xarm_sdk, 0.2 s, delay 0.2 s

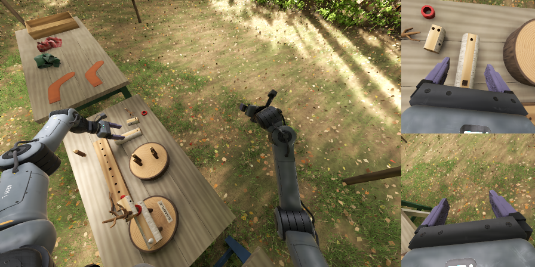R 732 -100 1029, 75 16 -64, 10 -99 -13, 94. L 493 629 827, 42 -41 -81, -70 -71 0, 82. Base. Head 17 60. Camera 224 19 1556, 48 14 -87, 29 -96 0
right.set_servo_cartesian([732.0, -100.4, 1029.2, -168.9, -49.3, -2.5])
right.set_gripper_position(850)
left.set_servo_cartesian([493.5, 629.2, 826.7, -179.8, -35.7, -44.6])
left.set_gripper_position(744)
base.move(0.0, 0.0, 0.0)
head.move(16.6, 59.9)

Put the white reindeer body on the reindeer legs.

right.set_servo_cartesian([731.9, -100.5, 1029.2, -168.8, -49.3, -2.5])
left.set_servo_cartesian([496.2, 626.2, 817.7, -179.8, -35.7, -44.6])
